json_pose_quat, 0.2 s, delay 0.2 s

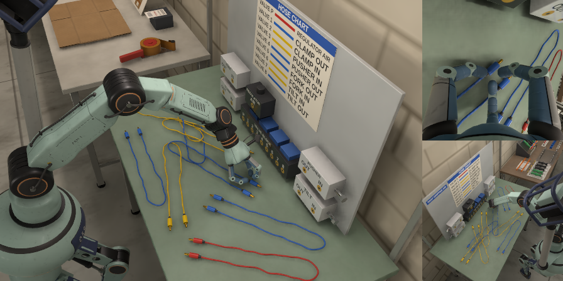R 636 124 24, 47 -35 -81, -18 -94 30, 22, tips 0 -19 133, 16 9 132, -16 9 133. Base. Camera 485 -798 1105, 1 72 -70, 100 -2 0
{"arm": {"position": [0.636, 0.124, 0.024], "rotation": [0.170, 0.950, -0.047, 0.256], "gripper": 0.022, "thumb": [0.000, -0.019, 0.133], "index": [0.016, 0.009, 0.132], "middle": [-0.016, 0.009, 0.133]}, "base": [0.000, 0.000, 0.000]}

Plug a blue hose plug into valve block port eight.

{"arm": {"position": [0.638, 0.121, 0.014], "index": [0.017, 0.009, 0.133], "middle": [-0.017, 0.009, 0.133]}}
